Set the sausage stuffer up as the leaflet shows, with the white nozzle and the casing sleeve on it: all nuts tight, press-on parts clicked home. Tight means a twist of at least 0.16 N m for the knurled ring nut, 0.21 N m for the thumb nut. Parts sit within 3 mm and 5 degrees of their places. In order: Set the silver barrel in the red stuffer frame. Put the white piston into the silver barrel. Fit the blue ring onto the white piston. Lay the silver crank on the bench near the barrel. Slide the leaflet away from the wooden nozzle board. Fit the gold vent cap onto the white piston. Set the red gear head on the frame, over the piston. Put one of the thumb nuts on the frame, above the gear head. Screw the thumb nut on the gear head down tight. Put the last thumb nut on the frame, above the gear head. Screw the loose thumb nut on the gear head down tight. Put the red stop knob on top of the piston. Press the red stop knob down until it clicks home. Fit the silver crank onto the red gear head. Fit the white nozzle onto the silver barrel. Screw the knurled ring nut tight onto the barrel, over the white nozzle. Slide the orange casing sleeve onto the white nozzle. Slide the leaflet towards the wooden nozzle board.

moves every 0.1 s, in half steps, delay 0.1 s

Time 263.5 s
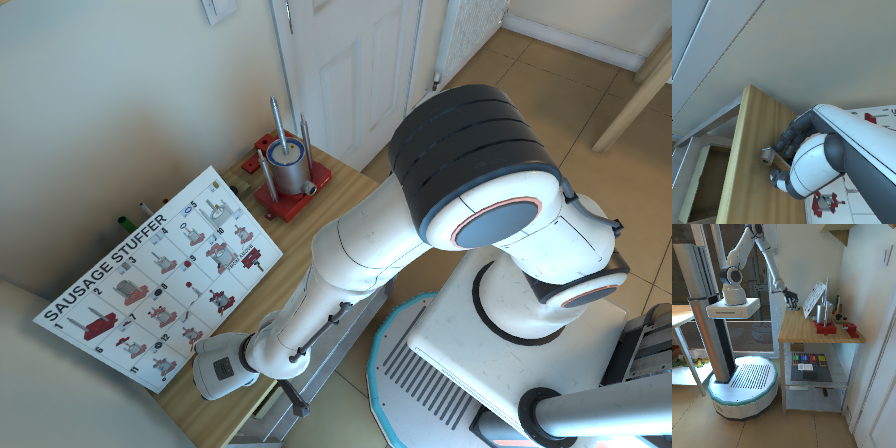C559 R435704285486594530409499459033t521540676i533594678m509594678r486557594l470555584e523554297

hold
R503502501
R503506501
R501508502
R503498501
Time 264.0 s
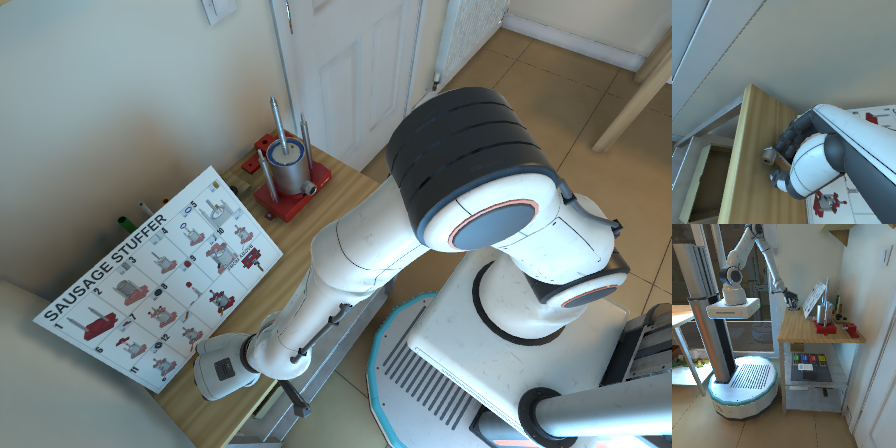C559 R435705285486594530409499459033t521540676i533593678m509594678r486557594l470555584e523554297

hold
R501498502
hold
hold
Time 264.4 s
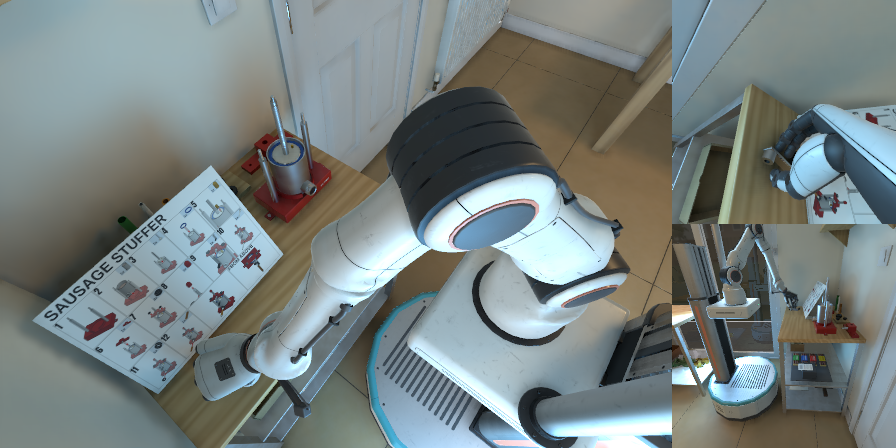C559 R435705285486594530409499459033t521540676i533593678m509594678r486557594l470555584e523554297

hold
Rm500499500
Rt500504500i500496500m500495500
hold
Ri500496500m500495500
Rt500503500i500496500m500495500
Rt500503500i500496500m500495500
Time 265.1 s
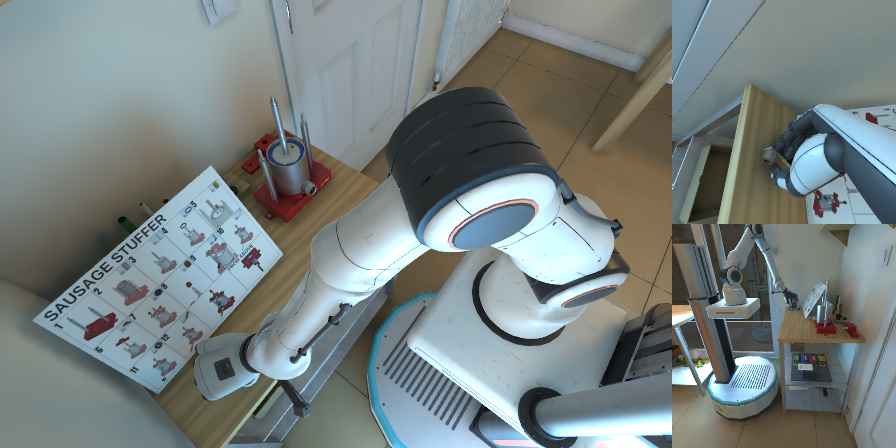C559 R435705285486594530409499459024t522543676i533589678m509588678r486557594l470555584e523554297

Rt500503500i500495500m500495500
Rt500503500i500495500m500495500
Rt500503500i500495500m500501500
Rt499503500i500495500m500502500
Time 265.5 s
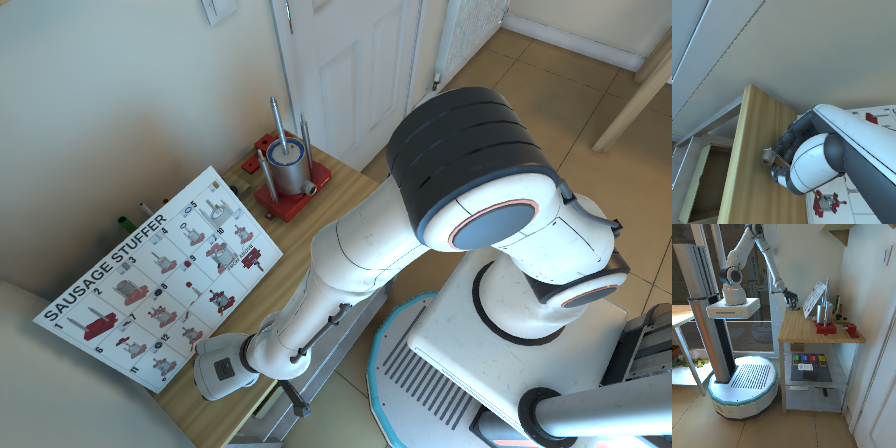C559 R435705285486594530409499459015t522547676i533584678m509582678r486557594l470555584e523554297

Rt499503500i500495500
Rt500504500i500495500
Ri500499500
Rt500504501
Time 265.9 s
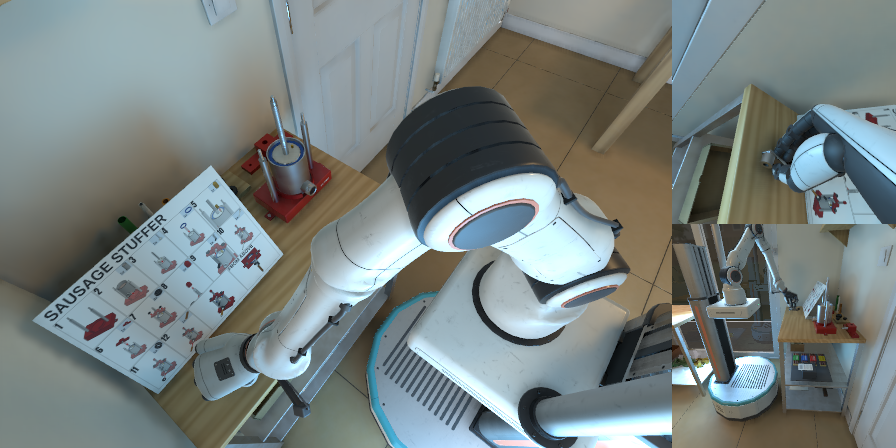C559 R435705285486594530409499459009t521551676i534578678m509584678r486557594l470555584e523554297

Rt500501499i500498499m500499499
Rt501508497i499493498m500495498r500501497l500500498
Rt502516493i498489496m500491496r500500496l501500496
Rt502520493i497488496m500491496r500500496
